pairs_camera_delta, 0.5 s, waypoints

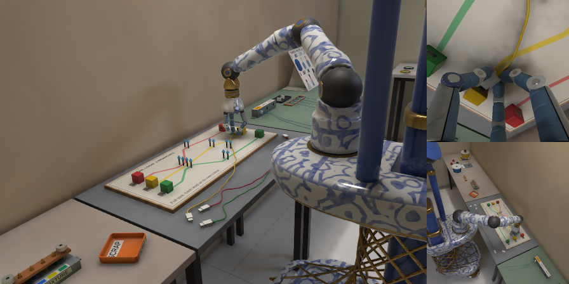R 87 -43 1468, 8 94 34, -92 -6 38, 12, tips 0 -18 147, 8 7 145, -11 8 144. Base. Camera 547, -6 -93 -37

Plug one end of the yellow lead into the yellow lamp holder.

position x=+4 y=+1 z=+3 rotation rx=+0.1 ry=-1.2 rz=+0.3 grip=-12 thumb thumb_x=+0 thumb_y=+8 thumb_z=-3 index index_x=-6 index_y=-6 index_z=-4 middle middle_x=+3 middle_y=-4 middle_z=-2 | base forward=+0 left=+0 turn_left=+0.0
